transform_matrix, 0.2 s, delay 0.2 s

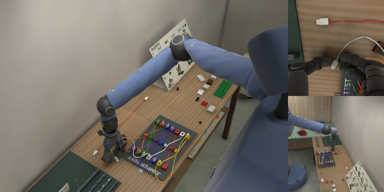R 743 4 11, -5 1 -100, 11 -99 -2, 19, tips 0 -22 159, 15 20 161, -15 20 160. Base. Camera -80 654 1445, 49 -52 -69, -73 -68 -1
matrix: 0.993 0.108 -0.049 0.743 0.109 -0.994 0.012 0.004 -0.048 -0.017 -0.999 0.011; gripper: 0.019; thumb: 0.000 -0.022 0.159; index: 0.015 0.020 0.161; middle: -0.015 0.020 0.160
base: 0.000 0.000 0.000

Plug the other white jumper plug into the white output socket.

matrix: 0.993 0.106 -0.046 0.743 0.107 -0.994 0.011 0.004 -0.044 -0.016 -0.999 -0.001; index: 0.015 0.020 0.160
